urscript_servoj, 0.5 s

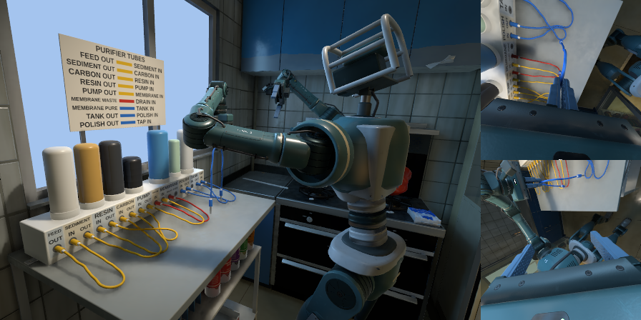R joints 104 25 -58 64 -48 107 -145, 451 -70 437, -32 65 -69, 35 -60 -72, 110. L joints 100 44 -72 92 99 -115 -15, 467 237 280, -1 1 -100, -91 -41 1, 5. Torso joints 460. Base. Camera -293 778 431, 74 -64 -22, -65 -76 4
servoj([1.8104, 0.4322, -1.0172, 1.1157, -0.8377, 1.8672, -2.5239]) # right
rq_move(0) # right
servoj([1.7451, 0.7743, -1.2607, 1.6011, 1.7244, -2.0105, -0.2643]) # left
rq_move(244) # left
set_torso([0.460])
set_base([0.000, 0.000, 0.0000])

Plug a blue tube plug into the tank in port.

servoj([1.7438, 0.7758, -1.2595, 1.6015, 1.7257, -2.0098, -0.2658]) # left
rq_move(254) # left
set_base([0.000, 0.000, -0.0004])
